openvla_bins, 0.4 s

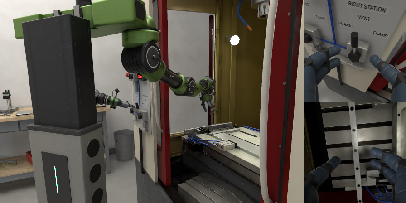R 419 70 1457, 28 93 24, 37 13 -92, 52, tips 0 -35 145, 12 34 146, -12 33 146. L -152 28 1296, 71 22 67, 67 9 -74, 51, tips 0 35 145, 12 -34 147, -12 -34 147. Camera 422, -3 -99 -15

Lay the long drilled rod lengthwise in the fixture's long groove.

129 134 129 128 128 128 104 128 128 128 128 128 128 128 128 128 128 134 128 128 128 128 105 128 128 128 128 128 128 128 128 128
